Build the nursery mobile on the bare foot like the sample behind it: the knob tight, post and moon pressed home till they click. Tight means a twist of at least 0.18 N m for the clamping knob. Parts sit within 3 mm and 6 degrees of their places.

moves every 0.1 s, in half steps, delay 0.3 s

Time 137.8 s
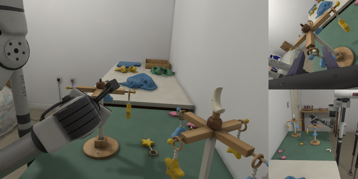C518 R469553381489526596585553495046e397580314

R504492470
R502496488
hold
hold
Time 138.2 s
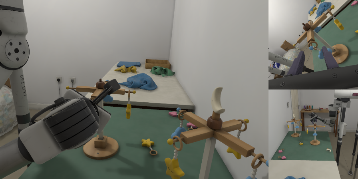C518 R471550370489526596585553495046e397577311

R522496480489502502512
R548492462479506502500
R576480476471508501500
R593472506468510498500
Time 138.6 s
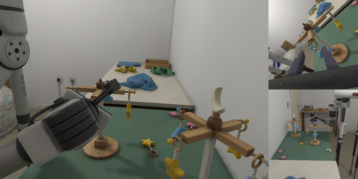C518 R472550369489528595584553494046e398575309

R601466534469510494500
R599466548471510490500
R590468562474508489500
R584468571476506485500
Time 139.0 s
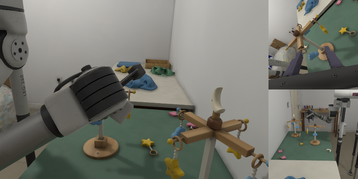C518 R489545368495548588584549478058e415559297

R579470578479506482500
R574474583479504480500
R568480590480502478500
R563486596480500478500
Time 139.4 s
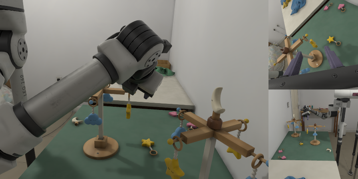C518 R506538382504562578587536467058e436544294

R561502597480498476500
R558518593476496475500
R553550573472496478500
R545578549469496482500
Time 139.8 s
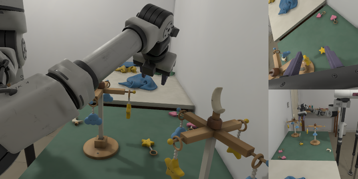C518 R519536401514571569591517464058e455531300

R536604515469498490500
R525612488470498496500
R510614467473498501500
R500612459475498503500
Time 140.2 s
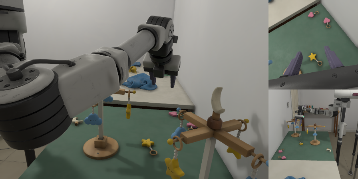C518 R529549412521582553594499465058e467525307

R489612453478498508500
R480608455480498510500
R471606460484496511500e485532495
R465598471488494510500e484538497
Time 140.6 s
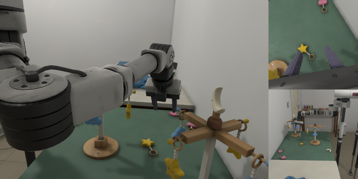C518 R529572404518590539594495467058e467528307

R464582485492494509500
R470560496495494507500
R482532501
hold
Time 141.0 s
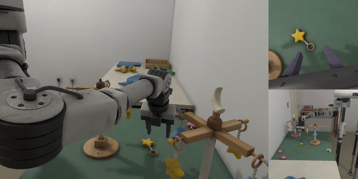C518 R523592398511595531596499471058e464534306

hold
hold
hold
R505526507
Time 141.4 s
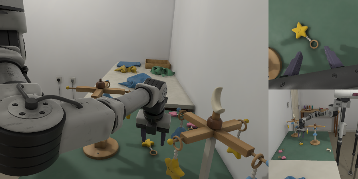C518 R521596398509595530596500472058e463536307

R508550514500498500500
R507562516
R506554513500498500500
R504544511
R504536509
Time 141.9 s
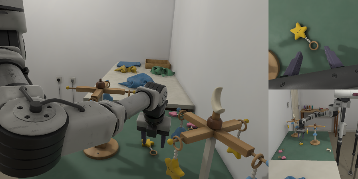C518 R522603400508595530596500473058e465539309

R501522504
hold
hold
R500498500500500500460
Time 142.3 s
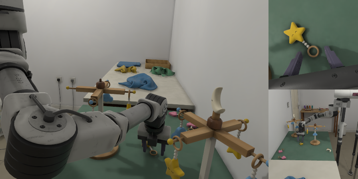C518 R523611402508595530596500474058e466543311

R500500500500500500460
R500500500500500500460
R500500500500500500460
R500500500500500500463
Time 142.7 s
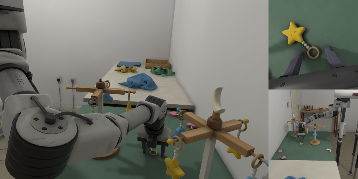C518 R523612402508595530596500473058e466543311

hold
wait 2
R504468511
R510434524
R521410537
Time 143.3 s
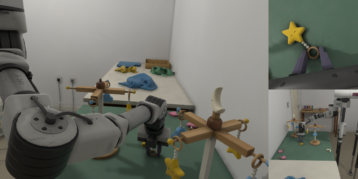C518 R523612402508595530596500474031e466543311

R534410543496498499500
R544414545489492494500
R548420546482486488500
R547430542477482483500
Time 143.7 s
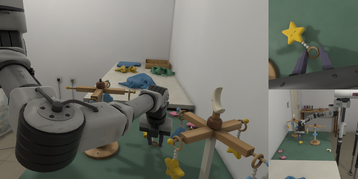C518 R525599407508595530596500474031e473535315

R541438539473480481500e551440561
R538442536474478479500
R534442535476478479500
R530440534476478479500
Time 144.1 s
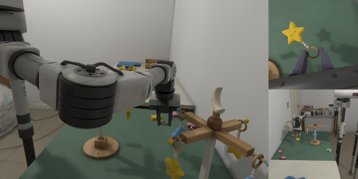C518 R535583416514597518598489484031e485522327

R524440533476478477500
R518440534478476477500
R514442533478476477500
R508442532478476477500
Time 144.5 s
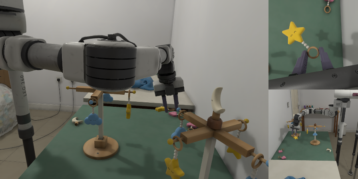C518 R541571423527596504596473503031e491510338

R502440533478478475500
R496440532480476476500
R490440531481476474500
R485438528483476474500
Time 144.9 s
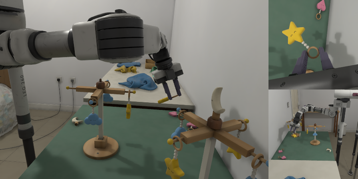C518 R543559430543590495588459524031e493499347

R479438526483478474500
R475438526483478474500
R470440527481478474500e498476520
R464440526483478472500e502492513
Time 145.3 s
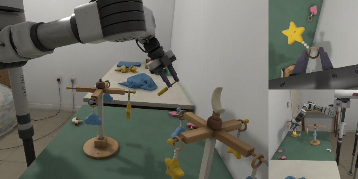C518 R541547436560580493574449544031e492489351

R463442523483478472500e498484512
R459440523483478472500e493472513
R457440524483478472500e497484514
R455442522485480471500e495482513
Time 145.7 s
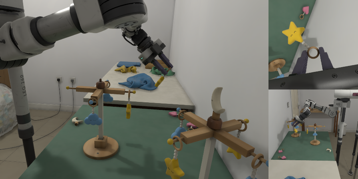C518 R534535441575566495555443561031e491484354

R455444520485480471500e489468514
R455444520486480469500e489466516
R453444522486480469500e495482515
R449440523485482471500e494482521
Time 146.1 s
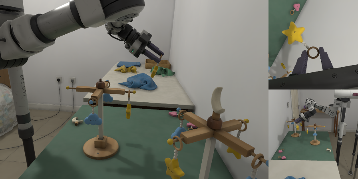C518 R526523445587549501533441574031e490479357

R444434526488486475500e489468526
R448440525493492484500
R459454521
R480476510
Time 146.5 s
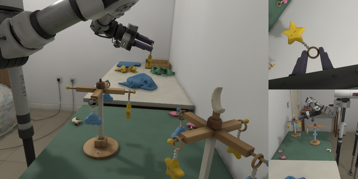C518 R515511450595530509510445583031e488474361

hold
R500500500
hold
hold
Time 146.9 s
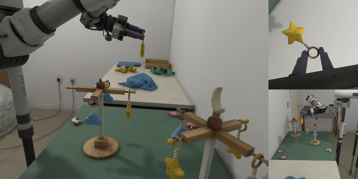C518 R508503453596526511505446584031e487470365

B496497500
B488491500
B478484500
B470477500
B462471501
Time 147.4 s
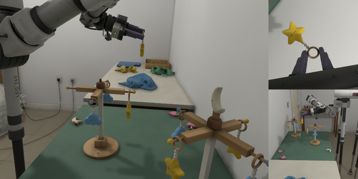C518 R508503453596526511505446584031e485470364

B456466501
B450463501
B446460500
B444458501
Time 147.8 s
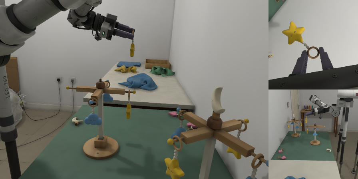C518 R493503446596526511505446584031e468470357

B443457501
B444457501
B446458500
B449461500
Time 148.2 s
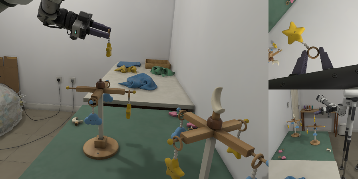C518 R467503435596526511505446584031e443470346

B453465501
B460470501
B467475501
R504502501 B475481500
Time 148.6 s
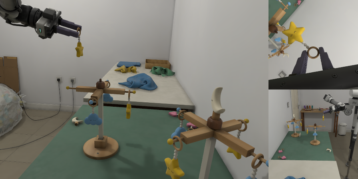C518 R442503424596526511505446584031e418470335

B484488500
B493494500
hold
hold
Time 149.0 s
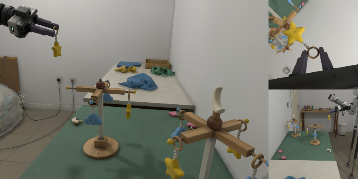C518 R427502418596526511505446584031e406470329

hold
hold
hold
hold
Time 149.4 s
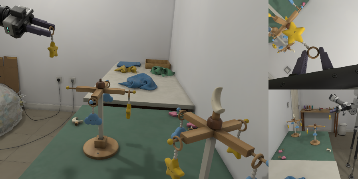C518 R427503417596526511505446584031e405470329

R499532504504500501500
R498564508506500501500
R495590507512500500500
R491598504514502501500
